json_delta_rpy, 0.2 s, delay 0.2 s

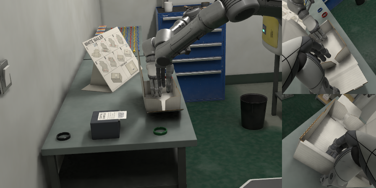R 634 -118 901, 0 -6 -100, -4 100 -6, 49, tips 13 18 134, 25 84 136, 6 83 135, -12 84 131. L 600 193 1035, 0 9 -100, -8 99 9, 79, tips 11 -3 134, 25 -99 135, 6 -98 135, -11 -99 131. Base. Camera 686 1708 1580, 2 -94 -35, -100 1 -6

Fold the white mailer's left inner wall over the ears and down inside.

{"right": {"position": {"x": 0.3, "y": -0.4, "z": -0.3}, "grip": 0.50}, "left": {"position": {"x": 0.9, "y": -0.1, "z": 0.9}}}
